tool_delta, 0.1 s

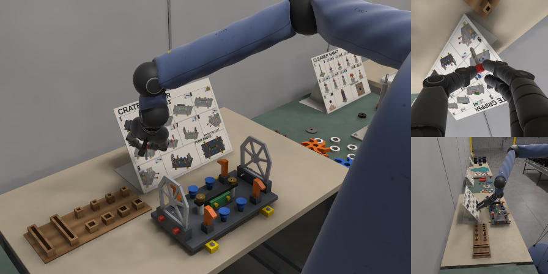R -175 716 1189, -19 73 65, -93 -35 13, 10, tips 0 -15 176, 15 14 179, -15 21 178. Base. Camera 919, 1 50 86, 100 -1 0

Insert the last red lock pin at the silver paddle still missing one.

R465446490520513514490t500509497i500485494m500500500 B500500500
